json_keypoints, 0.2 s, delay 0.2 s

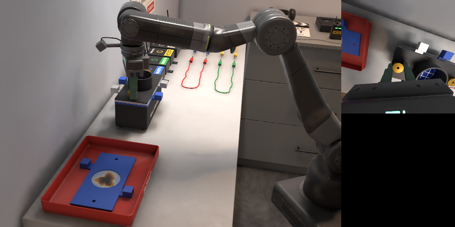R 336 567 968, 0 0 -100, 99 -15 0, 29. Base. Camera -682 848 1483, 81 -32 -48, -35 -94 5
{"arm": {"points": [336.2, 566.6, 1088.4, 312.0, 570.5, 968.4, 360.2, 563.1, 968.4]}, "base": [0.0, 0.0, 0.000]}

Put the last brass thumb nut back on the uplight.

{"arm": {"points": [335.5, 566.9, 1086.7, 303.9, 571.8, 966.7, 366.8, 562.1, 966.6]}, "base": [-0.2, -0.1, 0.000]}
